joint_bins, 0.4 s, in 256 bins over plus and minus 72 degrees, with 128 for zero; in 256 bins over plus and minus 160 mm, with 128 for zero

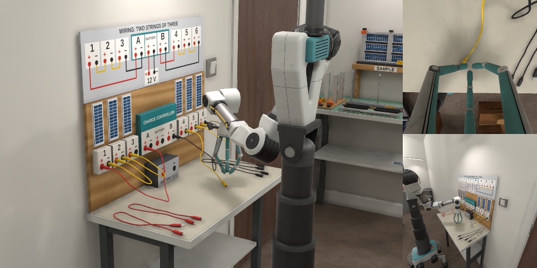R joints 17 -24 29 107 -30 -108 85, 407 -300 860, 0 1 -100, -49 -87 0, 12, tips 0 -13 199, 11 6 199, -11 6 199. Torso joints 513. Base. Camera -625 1631 1631, 49 -83 -27, -86 -51 0

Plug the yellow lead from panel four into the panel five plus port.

123 132 122 122 134 134 145 18 128 128 128 128 128 128 128 128 128 128 128 128 128
